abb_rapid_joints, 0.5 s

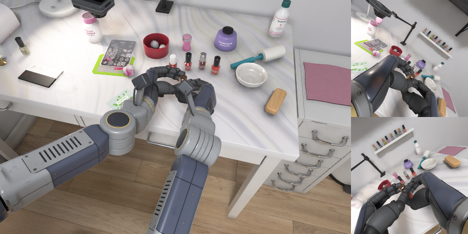R joints 67 26 -58 89 47 -37 47, 610 -285 101, 58 68 -45, 76 -65 -1, 16, tips 18 29 124, 23 59 124, 5 61 124, -10 44 55, -22 43 50. L joints -74 66 84 40 22 21 -9, 609 -280 134, 62 -71 -32, -76 -65 -2, 13, tips 17 -32 125, 23 -60 125, 6 -59 125, -10 -44 55, -22 -42 50. Torso joints 508. Camera 168 -367 585, 58 13 -81, 24 -97 1
T_ROB_R: MoveAbsJ [67.4,25.6,-58.3,89.2,47.2,-37.5,46.8], vmax, fine, tool0;
T_ROB_R: g_MoveTo 16.0;
T_ROB_R: Set_thumb [17.6,28.9,124.4];
T_ROB_R: Set_index [23.3,59.0,124.5];
T_ROB_R: Set_middle [5.3,60.9,124.2];
T_ROB_R: Set_ring [-10.0,43.5,55.4];
T_ROB_R: Set_little [-22.3,42.5,50.1];
T_ROB_L: MoveAbsJ [-74.5,66.1,84.3,40.4,22.4,21.3,-9.1], vmax, fine, tool0;
T_ROB_L: g_MoveTo 13.0;
T_ROB_L: Set_thumb [16.9,-31.6,124.9];
T_ROB_L: Set_index [23.2,-59.7,125.0];
T_ROB_L: Set_middle [5.6,-59.4,124.6];
T_ROB_L: Set_ring [-10.1,-43.6,55.2];
T_ROB_L: Set_little [-22.0,-41.9,50.3];
Set_torso [507.7];

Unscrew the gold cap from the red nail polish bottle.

T_ROB_R: MoveAbsJ [67.5,25.7,-58.3,89.1,47.6,-37.5,46.6], vmax, fine, tool0;
T_ROB_R: g_MoveTo 21.6;
T_ROB_R: Set_thumb [17.8,25.4,124.8];
T_ROB_R: Set_index [23.5,62.6,125.2];
T_ROB_R: Set_middle [5.3,64.0,124.5];
T_ROB_R: Set_ring [-10.0,43.6,54.5];
T_ROB_R: Set_little [-21.9,42.5,50.2];
T_ROB_L: MoveAbsJ [-74.5,66.2,84.5,40.6,22.4,21.0,-9.3], vmax, fine, tool0;
T_ROB_L: g_MoveTo 0.3;
T_ROB_L: Set_thumb [15.6,-45.0,121.0];
T_ROB_L: Set_index [22.4,-54.6,122.9];
T_ROB_L: Set_middle [5.7,-54.3,122.5];
T_ROB_L: Set_ring [-10.1,-42.9,55.0];
T_ROB_L: Set_little [-21.5,-41.7,50.8];
